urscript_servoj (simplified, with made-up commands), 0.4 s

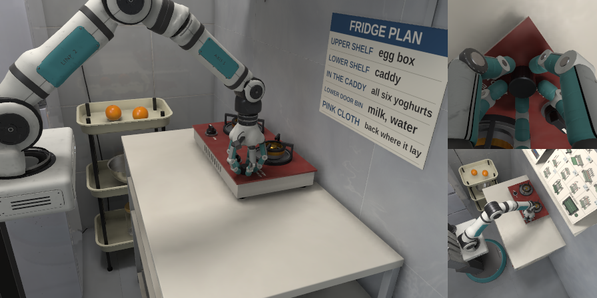R joints -8 42 89 0 49 -79, 649 87 91, 0 0 -100, 4 100 0, 38, tips 0 -27 146, 25 -8 146, 16 22 146, -16 22 146, -26 -8 147. Torso joints 697. Base. Camera 237 -842 626, 31 85 -42, 94 -34 2
servoj([-0.1457, 0.7288, 1.5615, -0.0037, 0.8519, -1.3812])
rq_move(193)
set_thumb([0.000, -0.027, 0.146])
set_index([0.025, -0.008, 0.146])
set_middle([0.016, 0.022, 0.146])
set_ring([-0.016, 0.022, 0.146])
set_little([-0.026, -0.008, 0.147])
set_torso([0.697])
set_base([0.000, 0.000, 0.0000])

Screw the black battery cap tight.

servoj([-0.1464, 0.7294, 1.5633, -0.0054, 0.8495, -1.5584])
rq_move(215)
set_thumb([0.000, -0.020, 0.146])
set_index([0.019, -0.006, 0.146])
set_middle([0.011, 0.016, 0.147])
set_ring([-0.011, 0.016, 0.146])
set_little([-0.018, -0.006, 0.147])
set_base([0.000, 0.000, -0.0001])
